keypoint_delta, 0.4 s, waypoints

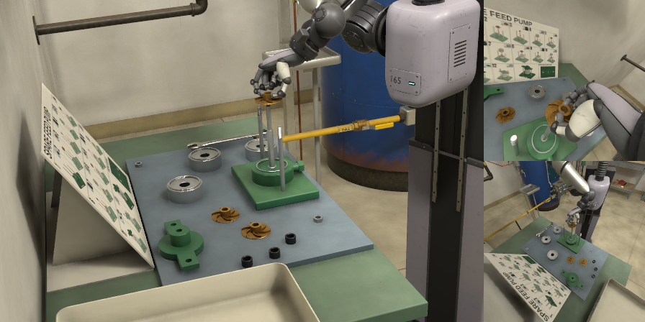R 17 442 1291, -28 88 -37, -80 0 60, 9, tips 15 24 90, 15 53 91, 6 38 53, -8 36 47. Base. Camera 658, -3 41 91, 100 8 0

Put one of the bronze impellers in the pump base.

R492592497508501502518500485t500506497i501493496m500500500r500499501 B500500500
